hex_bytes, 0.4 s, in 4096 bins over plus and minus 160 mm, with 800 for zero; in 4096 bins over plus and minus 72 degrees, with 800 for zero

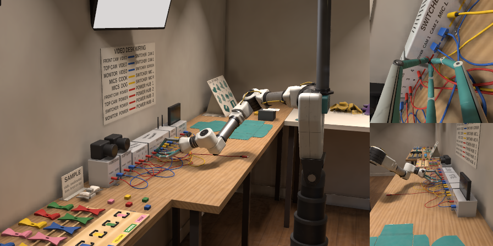R -135 678 2263, -85 39 36, 35 92 -16, 6, tips 0 -15 200, 6 2 199, -7 2 199. Base. Camera 717, 0 22 98, 100 0 0

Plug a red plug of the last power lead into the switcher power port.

81380F818800800800FFF800800800800800800800800800800800800
